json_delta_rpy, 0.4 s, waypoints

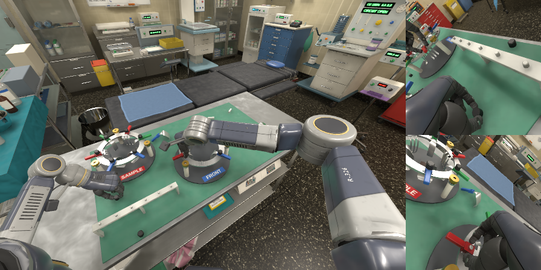R 533 111 107, 0 0 -100, 83 56 0, 10, tips 15 29 124, 15 62 126, 7 45 62, -10 41 56, -22 42 51. L 367 359 22, 0 0 -100, -29 96 0, 4, tips 15 -33 124, 16 -61 125, 6 -43 72, -10 -40 63, -21 -39 57. Base. Camera 116 7 604, 73 4 -68, 6 -100 0

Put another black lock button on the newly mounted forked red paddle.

{"right": {"position": {"x": 3.3, "y": -4.1, "z": 11.4}, "rotation": {"roll": -0.1, "pitch": 0.1, "yaw": -1.0}, "grip": 0.17, "thumb": {"thumb_x": 0.0, "thumb_y": -4.0, "thumb_z": 0.0}, "index": {"index_x": -0.8, "index_y": 6.6, "index_z": 0.0}, "middle": {"middle_x": -1.0, "middle_y": -1.5, "middle_z": 8.2}, "ring": {"ring_x": 0.0, "ring_y": -1.4, "ring_z": 8.0}, "little": {"little_x": 0.9, "little_y": -2.1, "little_z": 6.8}}, "left": {"position": {"x": 0.0, "y": -0.1, "z": -0.4}, "grip": 0.00, "thumb": {"thumb_x": 1.4, "thumb_y": -14.3, "thumb_z": -3.9}, "index": {"index_x": 2.0, "index_y": 14.0, "index_z": -5.0}, "middle": {"middle_x": 0.0, "middle_y": -0.1, "middle_z": -4.8}, "ring": {"ring_x": 0.1, "ring_y": 0.1, "ring_z": -4.7}, "little": {"little_x": 0.4, "little_y": 0.0, "little_z": -3.4}}, "base": {"forward": -0.1, "left": 0.0, "turn_left": 0.0}}
